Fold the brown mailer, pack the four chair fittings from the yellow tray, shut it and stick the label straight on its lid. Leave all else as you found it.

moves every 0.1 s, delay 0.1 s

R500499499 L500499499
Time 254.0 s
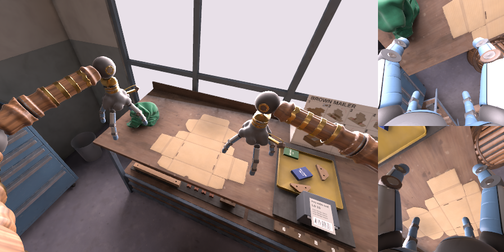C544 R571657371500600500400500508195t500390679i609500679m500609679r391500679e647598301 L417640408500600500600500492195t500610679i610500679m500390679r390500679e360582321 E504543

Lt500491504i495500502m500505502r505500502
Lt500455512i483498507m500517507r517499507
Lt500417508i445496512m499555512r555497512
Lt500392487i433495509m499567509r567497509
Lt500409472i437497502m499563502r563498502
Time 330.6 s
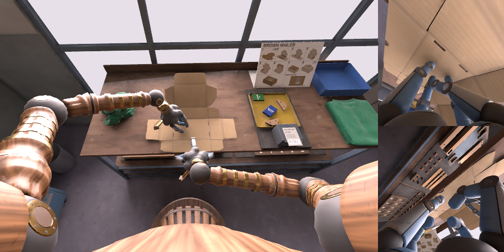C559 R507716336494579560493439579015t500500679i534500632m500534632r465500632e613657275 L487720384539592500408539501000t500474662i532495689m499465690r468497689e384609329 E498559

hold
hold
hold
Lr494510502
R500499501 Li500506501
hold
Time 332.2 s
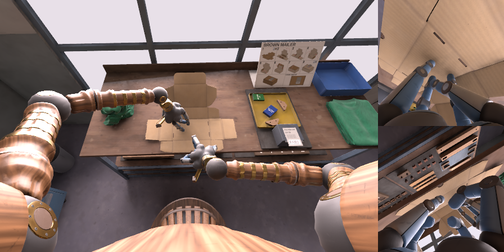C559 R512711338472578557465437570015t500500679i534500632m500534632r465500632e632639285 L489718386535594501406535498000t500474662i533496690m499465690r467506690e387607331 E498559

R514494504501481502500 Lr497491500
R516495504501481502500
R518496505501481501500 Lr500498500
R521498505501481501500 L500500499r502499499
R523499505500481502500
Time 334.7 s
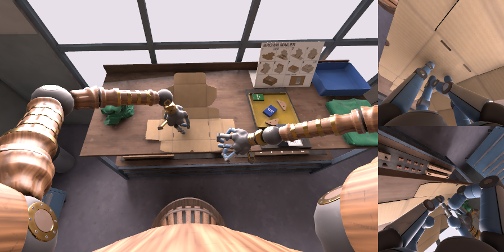C559 R546711346432572516430430517015t500500679i534500632m500534632r465500632e653581305 L490719382526597501403526498000t500474662i532494690m499465690r470496689e391604335 E498559

R508502501500499500500 Lr496506501
R510503502500498500500 Li500505500r495506501
R518506504500497500500 Li501505500r494506501
R525510506501495501500
R516518508501495502500 L500511498i499505500
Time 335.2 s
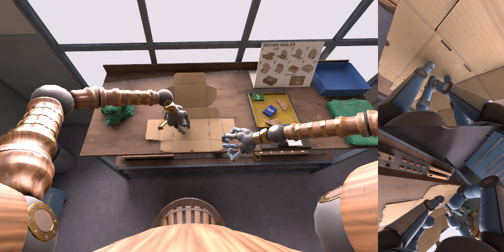C559 R555714348431571513430430513015t500500679i534500632m500534632r465500632e656583300 L490719382526597501404526498000t500474662i532494690m499465690r469496689e391604335 E498559

R501524508500497503500
R495517505500499502500 Lr494506501
R497505502 Lr494505501
Li500504500
Li501504500
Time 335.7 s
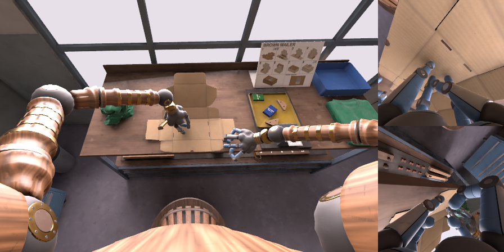C559 R555721350429569511432428511015t500500679i534500632m500534632r465500632e655592298 L490719382526597500403526498000t500474662i532495690m499465690r469497689e391604335 E498559

Lr495505501
Li500504500
Lr496505501
Lr494505502
hold
Lr495505501
Li499503499r494505502
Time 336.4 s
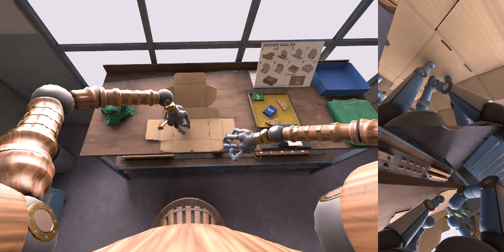C559 R555721350429569511432428511015t500500679i534500632m500534632r465500632e655592298 L490719382526597501403526498000t500474662i532495690m499465690r469497689e391604335 E498559

Lr493505502
R495498503
R487495509 Li497503499
R484493514 Lr491505501
R485491517 L498511499
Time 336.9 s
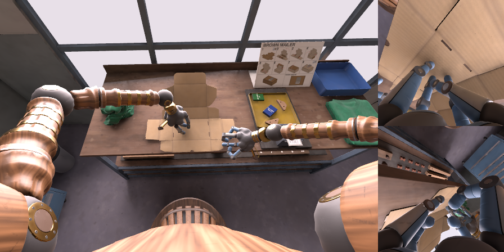C559 R551719354429569511432428511015t500500679i534500632m500534632r465500632e652591303 L490719382526597501403526498000t500474662i533495689m499465690r470497690e390604335 E498559

R491491519 Li497503499
R497492521 Lr490505501
R498492522 Li497504500
R495493522 Li498504500r489506501
R491495520500499500500 Li497504500r488506501
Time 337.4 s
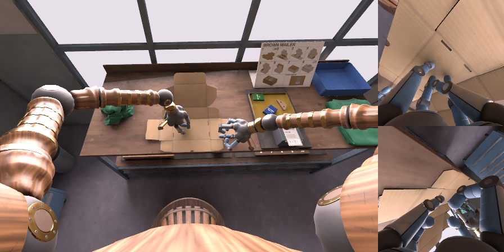C559 R548715365429569511432428511015t500500679i534500632m500534632r465500632e648588310 L490719381526597500403526498000t500474662i532494689m499465690r471496689e391604335 E498559

R486496518 Li496504500r488506501
R481496514 Lr487506501
R478498509 Li497504500r487506501
R477500506501499500500e487505513 Li499504500r486506500
R477502505501496500500e485507514 Lr484506500
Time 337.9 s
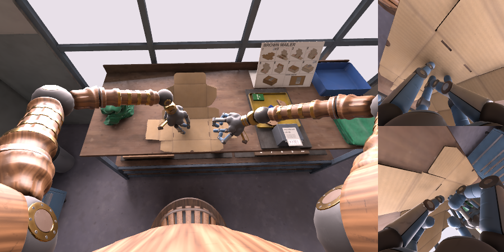C559 R538714372428569510432428509015t500500679i534500632m500534632r465500632e641588319 L490719382526597500403526498000t500474662i532495690m499465690r471496690e391604335 E498559

R476504502500494500500e482507516 Lr482506501
R476505499500493500500e481506517 Lr486506500
R478506495500492499500e483507514 Lr487506501
R479506490500492499500e484507512 Li501504501
R484504490500493500500e488505509 L499510500r489506502
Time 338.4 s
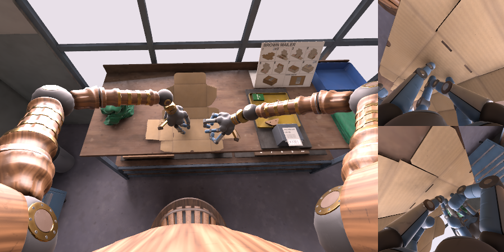C559 R526717371428569500431428500015t500500679i534500632m500534632r465500632e633592326 L490720381526597499404526498000t500474662i530494689m499465690r463497687e391604335 E498559

R492503492e493504505 Li502504501r491505503
R496502495500498500500 Li506504501
R497501496 Li504505501r492505504
R497502496500499500500 Lr492505504
R496502496500499500500 Lr492504504
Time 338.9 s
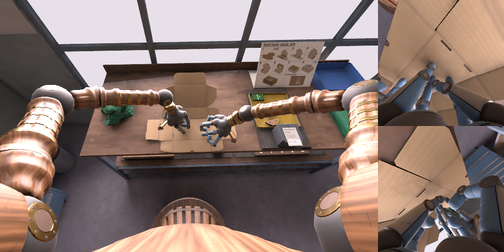C559 R523718367428569496431428496015t500500679i534500632m500534632r465500632e630593328 L490719382526597501403526498000t500474662i531494690m499465690r466497688e391604335 E498559

R501499500500501500500 Li504505500r492504503
R510495509500504500500 Lr493504502
R517493513500507500500 Li504505500r492504502
R520492511500508500500 Lr492504502
R521493507500508500500 Li505505500
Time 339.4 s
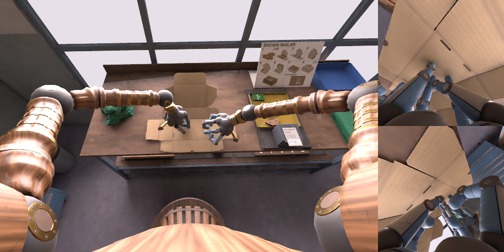C559 R529716372428569502431428503015t500500679i534500632m500534632r465500632e635591325 L490719382526597502403526498000t500474662i531495690m499465690r468497689e390604335 E498559

R523493504500508500500 Li505505500
R524494501500507500500 Li506504500r493504502
R524496500500505500500 Li506504499
R518498499500503500500 Li508504500
R508499500 Li510504500r492504502
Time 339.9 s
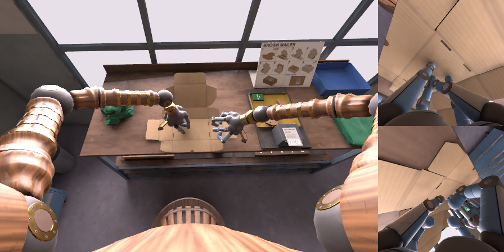C559 R542713373429569511431428510015t500500679i534500632m500534632r465500632e643588317 L490719382526597501403526498000t500474662i533495689m499465690r468497690e390604335 E498559

Li507504499
Li507504500r491503502
Li505504501r489503502
R508500502 L499511496498500500500
R524501508 Li503504502r488503502
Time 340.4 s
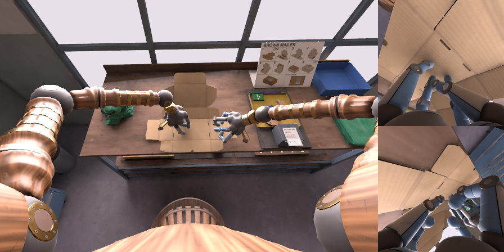C559 R544713373429569511431428510015t500500679i534500632m500534632r465500632e644588316 L490719382526596503404526498000t500474662i536495688m499465690r469497690e390604335 E498559

R533502516 Li503504502
R531504524 Li503504502
R523506531500501501500 Li503504502r489504502
R515507536 L500511498
R510508538501501501500 Li508504502
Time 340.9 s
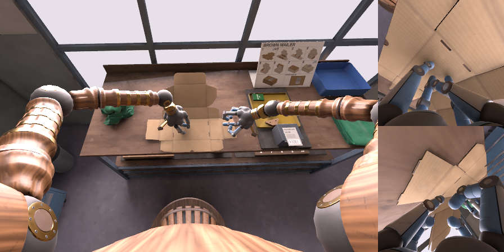C559 R558716388428568511433427511015t500500679i534500632m500534632r465500632e642593315 L489719382526596502404526498000t500474662i533495689m499465690r468497690e390604335 E498559

R507507539501502501500 Li506504502
R506508539
R505508539501502500500 Li505504502
R498510538 Li502504501
R489512535500501500500
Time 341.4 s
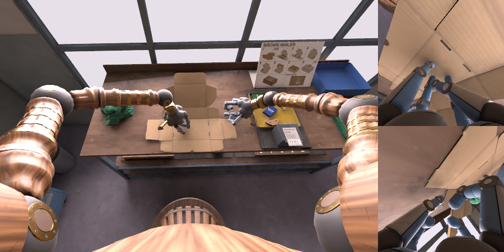C559 R561721410427567513434426512015t500500679i534500632m500534632r465500632e629604324 L490719382526596501404526498000t500474662i533495690m499465690r468497690e390604335 E498559

R482510525
R481505510
R482500500 Lr490503502
R484499496501501500500
R484500496
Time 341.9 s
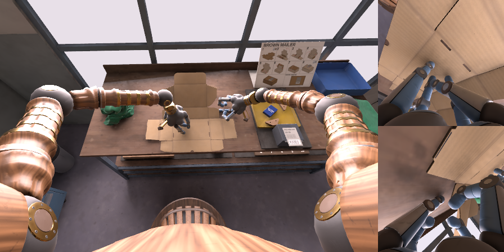C559 R552723416427567513434425512015t500500679i534500632m500534632r465500632e620608329 L490719382526596501404526498000t500474662i532495690m499465690r468497690e390604335 E498559

R483500497
R487495496
R495487492
R501481487 Li502504500
R502481485
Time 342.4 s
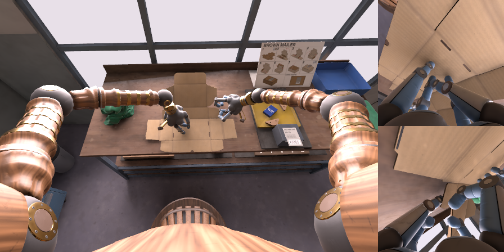C559 R547719412427567514434426512015t500500679i534500632m500534632r465500632e625603328 L490719381527596501404527498000t500474662i533495690m499465690r468497690e390604335 E498559

R498483485500501500500
R493483486500503500500
R488485486500505500500t500502499 Li501503500
R484489486499507501500 Li500503500
R481492488499508501500t500503498 Li499503500
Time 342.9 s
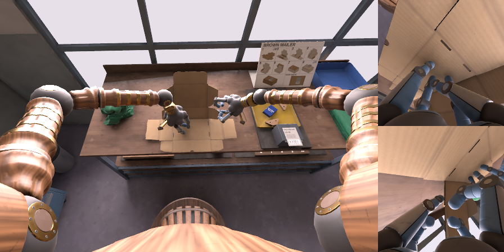C559 R543711405428567520436426518015t500499679i534500632m500534632r465500632e634593325 L490719382526596501404526498000t500474662i533495689m499465690r468497690e390604335 E498559

R478495491500508500500
R477498492500507500500 Lr491503502
R476501492500507500500 Li498503500
R476504494500505500500
R477507497 Li499503500
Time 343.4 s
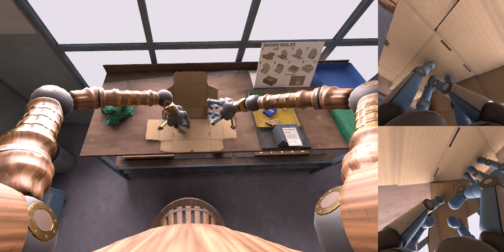C559 R532710401431567529438426526013t500501678i534500632m500534632r465500632e634591326 L490719382526596501404526498000t500474662i533495689m499465690r468497690e390604335 E498559

R479509500500501500500t500499500
R480511504t500499501
R485510505t500499501
R491507503
R496504502t500499501 Lr491503502
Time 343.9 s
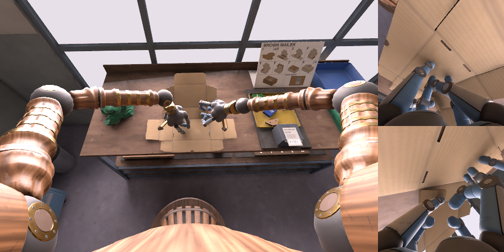C559 R523715402432567529439426527014t500501678i534500632m500534632r465500632e626596330 L490719382526596501404526498000t500474662i533495690m499465690r468496690e391604335 E498559

R497503502 Li499503500
R497503502 Lr490503502
R497503501t500498501 Li499503500r493503501
R503498498t500498501 Lr495503501
R513489494 Lr494503501
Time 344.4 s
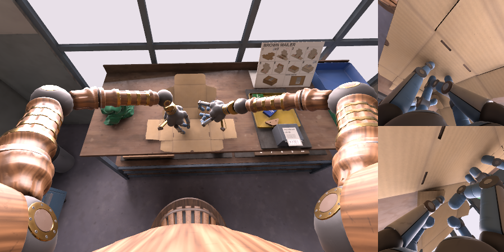C559 R522716403432567530439426527015t500500679i534500632m500534632r465500632e626597330 L490719382526596501404526498000t500474662i532495690m499465690r468496690e391604335 E498559

R522484493500499500500t500497501 Lr491503502
R527485497500498500500 Lr492503501
R528489501500496500500t500499500 Li498504500r491503501
R529492504500494500500t500502499e511498491 Lr490503502
R528494500500493500500e511500490
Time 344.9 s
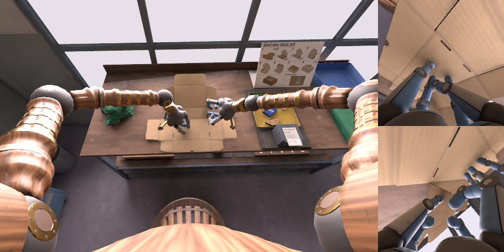C559 R536709402430567526437426523017t500498680i534500632m500534632r465500632e634591325 L490719382526596501404526498000t500474662i532495690m499465690r467496690e390604335 E498559

R525494491499493499500t500502499e511495491
R522494482499495498500e513490490 Li500504500r491503501
R520494478499496498500e512487492 Lr494503501
R519494477499496498500 Li501504500r492504501
R518494477499496498500 Li500504500r491504502
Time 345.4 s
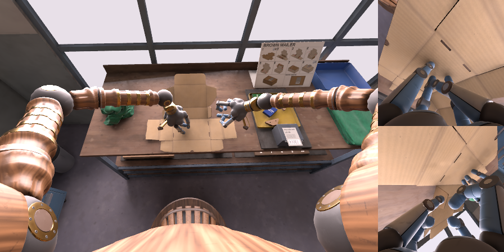C559 R549706392430569519433428518015t500500679i534500632m500534632r465500632e642584319 L490719382526596501404526498000t500474662i532495690m499465690r468496690e390604335 E498559

R515496482499497498500
R506498492 Li499503500
Li499503500
Lr492503501
hold
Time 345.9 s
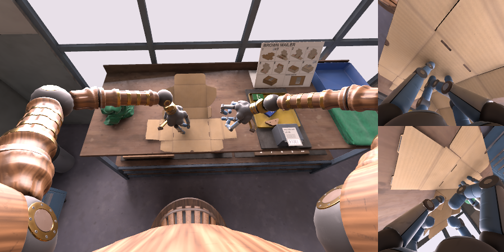C559 R553705388431571516431429517015t500500679i534500632m500534632r465500632e645581317 L490719382526596501404526498000t500474662i532495690m499465690r468497690e390604335 E498559

R500497495500501500500 L500511495r491503501
R502493486500502499500 L500511490i500503500r490503501
R503490480500503498500 L500511486
R502489478500503498500 L500511483r493503501
R502489479499502498500 L501511482r495503501
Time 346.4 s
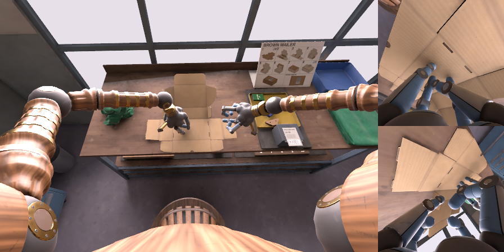C559 R554702380433572519431431519015t500500679i534500632m500534632r465500632e648574314 L489719378526596504404526498000t500474662i526495688m499465690r457496691e388604333 E498559

R503489479499502499500 L501511482i506503501
R503489480500503499500 L501511482r505504500
R503490479499503498500 L501511481i510502502r511504499e505505501
R502492484 L501510484i513502503r517504498
R499496492 L500510489i516502504r522504498
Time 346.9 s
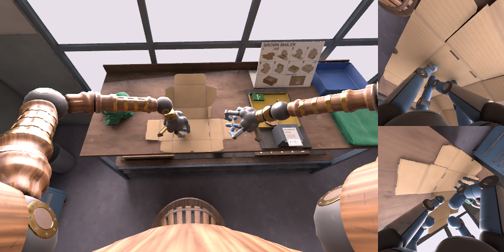C559 R556696370436574521430433524015t500500679i534500632m500534632r465500632e652564310 L490720373526596505404527498000t500474662i524495687m499465690r442496693e386604332 E498559

R499499498500500500500 L499510492i516502504r524504497
L499510493i515503504r526504497
Li515503504r527505496
R498500499 Li516503504r529505495
R497500499 Lr528506494
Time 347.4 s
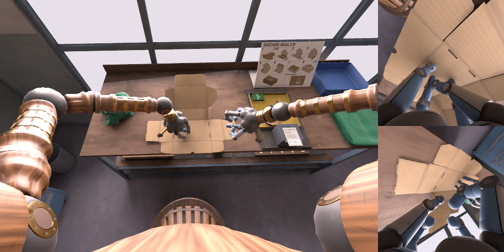C559 R556696369436574521430433524015t500500679i534500632m500534632r465500632e652564310 L490719372527596504404527498000t500474662i527494688m499465690r454495692e386604332 E498559

R494501500501502501500 Li517503504r527506494
R489502501501503501500 Li518504504r525506494
R485503502502504501500 Li520504505r522506493
R482504502502505502500 Li522504505r515506495
R479505502502506502500 Li525505505r512503495
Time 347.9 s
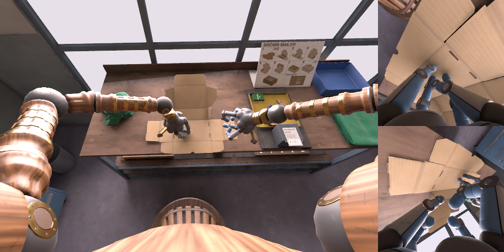C559 R550698371436572527433431526015t500500679i534500632m500534632r465500632e651569310 L490720371526596501404526498000t500474662i522493687m499465690r486501684e386604332 E498559

R476505502502507502500 Li524506505r488498504
R473505502502509503500 Li525506506r484496506
R472505501503510503500 Li526507506r483496506
R471505500502511503500 Li528507506r483497505
R470505499502512503500 Li530507505r483498504
